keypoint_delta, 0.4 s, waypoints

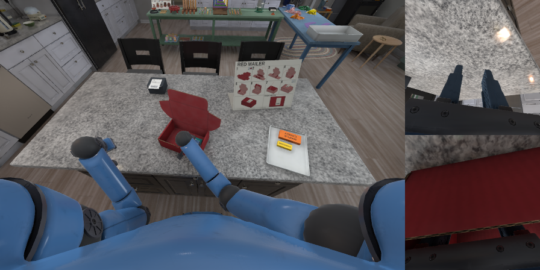R -53 725 426, 15 91 38, -93 0 37, 68. L -458 581 325, -32 84 45, -82 0 -57, 34. Base. Head 0 55. Camera 1758, 0 82 57, 100 0 0

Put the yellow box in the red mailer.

R498487498500500501500500501 L500500500 B500500500
